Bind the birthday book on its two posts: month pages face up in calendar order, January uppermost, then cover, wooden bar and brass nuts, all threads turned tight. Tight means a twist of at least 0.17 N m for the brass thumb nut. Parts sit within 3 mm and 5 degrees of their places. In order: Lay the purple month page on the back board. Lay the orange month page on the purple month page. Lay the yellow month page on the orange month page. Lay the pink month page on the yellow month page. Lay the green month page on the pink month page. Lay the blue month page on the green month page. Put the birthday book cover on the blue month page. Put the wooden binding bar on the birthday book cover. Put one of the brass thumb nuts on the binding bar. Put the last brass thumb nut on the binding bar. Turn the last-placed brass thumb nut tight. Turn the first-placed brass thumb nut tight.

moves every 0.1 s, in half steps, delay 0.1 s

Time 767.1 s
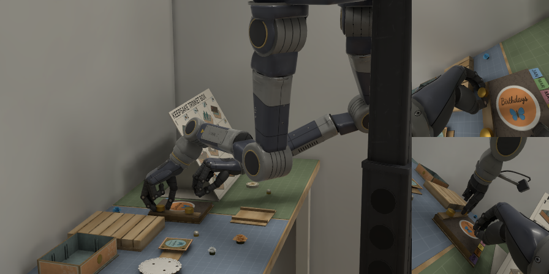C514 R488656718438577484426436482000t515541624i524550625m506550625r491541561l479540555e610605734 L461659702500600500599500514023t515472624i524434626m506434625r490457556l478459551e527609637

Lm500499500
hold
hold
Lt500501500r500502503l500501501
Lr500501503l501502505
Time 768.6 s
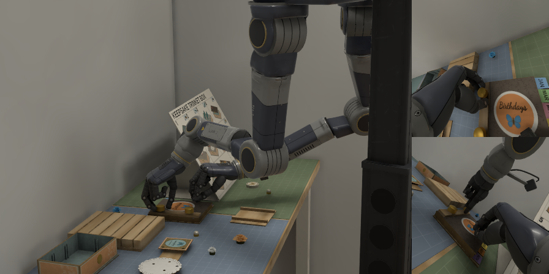C514 R485661718438577484426436482000t515541624i524550625m506550625r491541561l479540555e605606731 L461659702500600500598500518026t515474625i524433626m506433625r490460565l479461559e527609637

R504528497
R504528497t501504499i499496499m500497499l500500501
R503522499t501508497i497492496m499492496r499500499l501500500
Rt501510496i496487495m499487494r499501498l500501498
Rt501504499i497490497m499490496 Lm501500501
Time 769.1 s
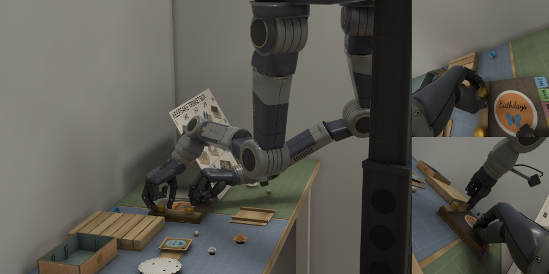C514 R485663718436575484427434482000t516549621i524552626m507553626r490541560l479541554e604607729 L461659702499600500598501518026t515474625i524432626m506433625r490460565l479461559e527608638

Rt500498501i499493498m499493497l500500499
Rr500500501l501499501 Lt501497500i500501500m501500500r500500501
Ri498494498l501499502 L498500499500504500500t501489497i499505499m500504498r499500500
Rr500499502 L498500499499528497500t502479493i499511497m499510496r500500498l500500498
L500500500499564497500t503472488i498515495m499514494r500500497l501500497
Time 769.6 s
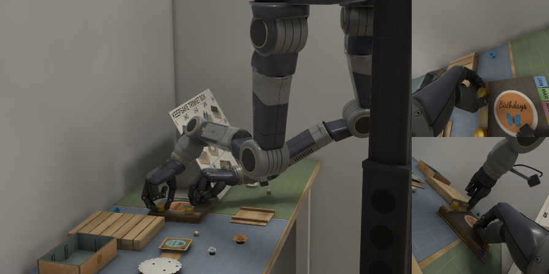C514 R485663718436575484427434482000t515549621i525552626m507553626r490541560l479540555e604607729 L461659702500600499600500509018t515468623i523435625m507434625r490460565l479461559e528609636

L501498498500584500500t502476490m499512495r500500497
L499496497502586501500r500500497l501499498
L498496499502582501500t502477491r500500497l500500498
L498496499502578501500t502478492i498513496m500511496r500500497l500500498
L500498500500576500500t502480493i499512497m500509497r500500497l500500498
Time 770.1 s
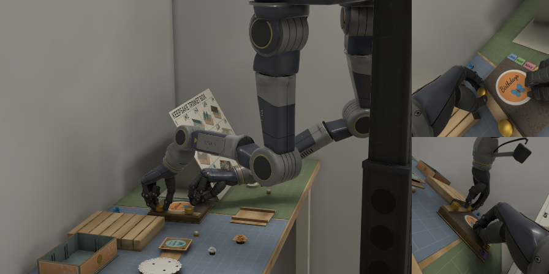C514 R485663718436575484427434482000t515549621i525552626m507553626r490541561l479540555e604607729 L461659701501600500577499437016t515467623i523435625m506436624r490460560l479460555e533610627

Rl500500501 L499498502500578500500t501482494i499510497m500508497r500499497l500499498
L499498502500580500500t501484494i499509497m500507497l500499498
L500498500500582500500t501487496i499506498m500505498l500499498
L500498500500588500500t501488496m500504498r499499499
L499498502501594498500t501487496l500499499
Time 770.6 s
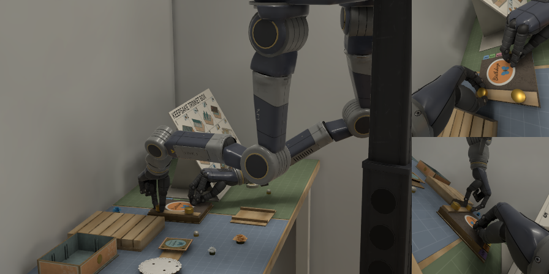C514 R485663718436575484427434482000t515549621i525552626m507553626r490541561l478540556e604607729 L461659701500600499511499401017t515468624i524436625m506436625r490459557l478459552e524609633

L501498503501598498500r500499499
L501498503500598500500t500484495i499507498m500505498r500498499
L501498503500596500500t500483494
L501498503501596498500
L503498504501596498500
